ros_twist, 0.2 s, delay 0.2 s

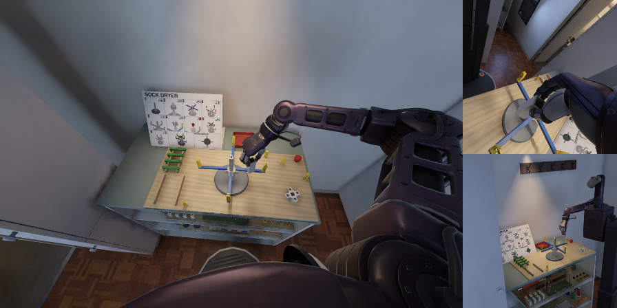R 411 -149 251, 0 0 -100, -20 98 0, 19, tips 13 23 104, 20 55 105, 6 54 105, -8 34 48, -18 34 43. Base. Camera 123 -18 709, 59 -12 -80, -20 -98 0

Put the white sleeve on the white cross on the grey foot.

twist: {linear: {x: 0.092, y: 0.095, z: 0.058}, angular: {x: 0.02, y: -0.04, z: -0.73}}
gripper: {position: 0.004}
thumb: {thumb_x: 0.000, thumb_y: 0.000, thumb_z: 0.000}
index: {index_x: 0.000, index_y: 0.000, index_z: 0.000}
middle: {middle_x: 0.000, middle_y: 0.000, middle_z: 0.000}
ring: {ring_x: 0.000, ring_y: 0.000, ring_z: 0.000}
little: {little_x: 0.000, little_y: 0.000, little_z: 0.000}
cmd_vel: {linear: {x: 0.000, y: 0.000}, angular: {z: 0.00}}
